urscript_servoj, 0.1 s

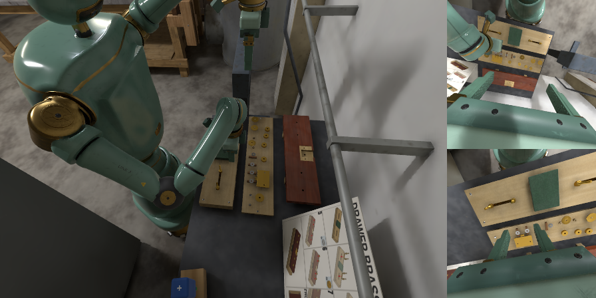R joints 59 17 -52 98 118 -153 126, 470 -89 167, 0 0 -100, 1 100 0, 50. L joints 130 12 -98 68 163 -125 100, 509 60 465, 0 0 -100, 0 100 0, 110. Torso joints 327. Base. Camera 531 -521 811, -12 56 -82, 99 13 -6
servoj([1.0323, 0.2964, -0.9142, 1.7138, 2.0648, -2.6789, 2.1932]) # right
rq_move(140) # right
servoj([2.2602, 0.2153, -1.7191, 1.1928, 2.8516, -2.1796, 1.7472]) # left
rq_move(0) # left
set_torso([0.327])
set_base([0.000, 0.000, 0.0000])

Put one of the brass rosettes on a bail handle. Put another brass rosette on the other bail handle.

set_base([0.020, 0.012, -0.0014])
